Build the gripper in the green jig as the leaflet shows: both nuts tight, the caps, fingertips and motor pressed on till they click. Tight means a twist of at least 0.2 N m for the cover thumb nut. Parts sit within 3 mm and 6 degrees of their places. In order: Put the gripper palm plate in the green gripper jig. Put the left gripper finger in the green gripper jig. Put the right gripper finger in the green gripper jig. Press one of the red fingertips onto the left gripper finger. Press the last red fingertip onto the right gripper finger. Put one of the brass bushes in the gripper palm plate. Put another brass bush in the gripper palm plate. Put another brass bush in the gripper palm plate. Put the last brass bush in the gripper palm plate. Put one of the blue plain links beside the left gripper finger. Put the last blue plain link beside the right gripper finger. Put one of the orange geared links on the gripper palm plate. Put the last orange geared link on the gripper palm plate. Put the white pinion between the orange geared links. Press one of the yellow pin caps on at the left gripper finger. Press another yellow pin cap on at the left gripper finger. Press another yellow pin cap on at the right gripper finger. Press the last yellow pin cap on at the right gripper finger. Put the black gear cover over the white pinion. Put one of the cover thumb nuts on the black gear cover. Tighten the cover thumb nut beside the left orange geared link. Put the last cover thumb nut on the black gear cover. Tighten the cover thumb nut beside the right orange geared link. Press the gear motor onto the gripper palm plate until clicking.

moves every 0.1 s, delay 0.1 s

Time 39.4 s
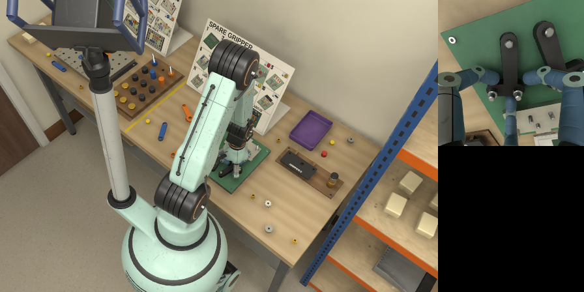C555 R518822450496600498493502600038t500473632i523514632m477513633e512674434

R504477500500499500500
R518471503500495500500
R535472507500491500500
R550483509500489500500
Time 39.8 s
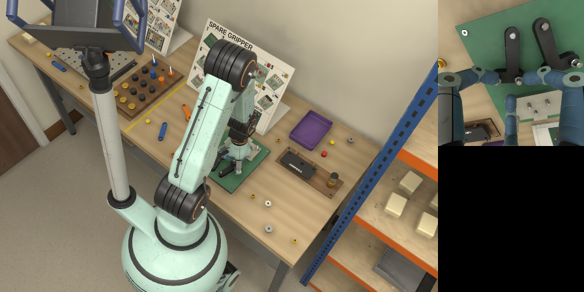C555 R521813451497600498490501599038t500473632i523514632m477513633e510668427

R558494511501487499500
R562499512501487499500
R563500512501487499500
R562501511500487499500
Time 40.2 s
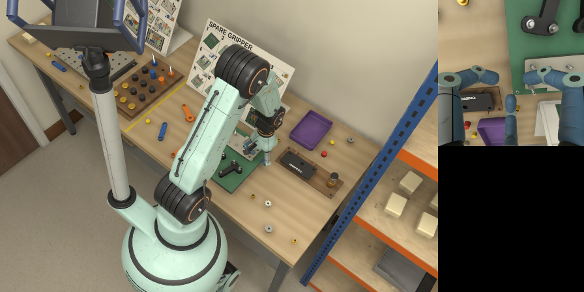C555 R545809455497600499472500596038t500473632i523514632m477513633e518670424

R563501511500486499500
R562501511501486499500
R563501511501487498500
R562501512501487498500
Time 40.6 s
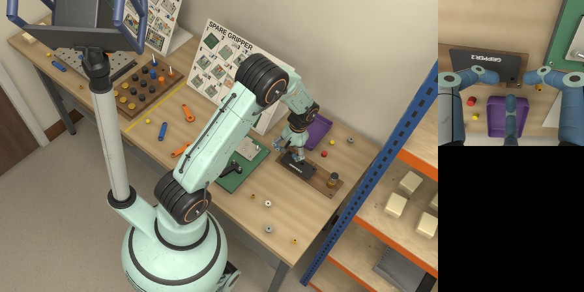C555 R573809460497600499452500588038t500473632i523514632m477513633e531679425

R560502511501487499500
R555509510501488499500
R547518509501489498500
R528523506501492498500
